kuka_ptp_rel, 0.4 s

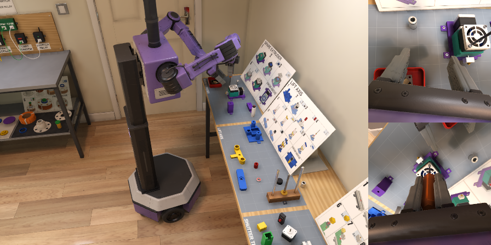R joints 112 2 61 77 96 83 -100, 510 43 158, 0 0 -100, 65 76 0, 20. L joints 98 52 54 126 13 53 68, 498 126 69, 62 -27 -73, -40 -92 0, 70. Torso joints 755. Base. Camera -204 -1418 1119, 20 74 -64, 95 -30 -5

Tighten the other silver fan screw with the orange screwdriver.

R: PTP_REL {A1 0.17, A2 -0.04, A3 -0.15, A4 -0.02, A5 0.32, A6 -0.16, A7 -26.04}
R: GRIP(0.0)
L: PTP_REL {A1 0.11, A2 0.02, A3 0.01, A4 0.06, A5 0.13, A6 0.03, A7 -0.08}
